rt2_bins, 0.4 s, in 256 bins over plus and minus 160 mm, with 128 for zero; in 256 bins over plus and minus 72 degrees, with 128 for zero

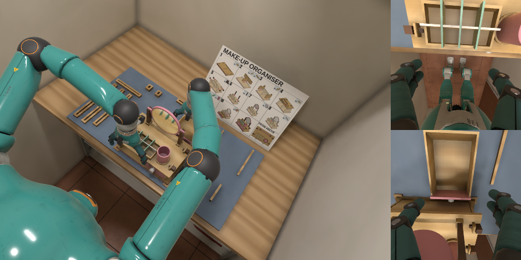R 629 -63 126, -1 0 -100, 10 -100 0, 114, tips 0 -66 145, 12 65 147, -12 65 147. L 393 34 151, -1 0 -100, 1 -100 0, 118, tips 0 68 145, 12 -67 147, -12 -67 147. Base. Camera 81 -282 1020, 52 18 -84, 56 -81 17

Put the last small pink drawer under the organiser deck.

0 128 136 109 128 128 122 25 128 128 128 128 128 128 128 128 128 176 188 136 128 128 128 16 128 128 128 128 128 128 128 128 128 128 128 128
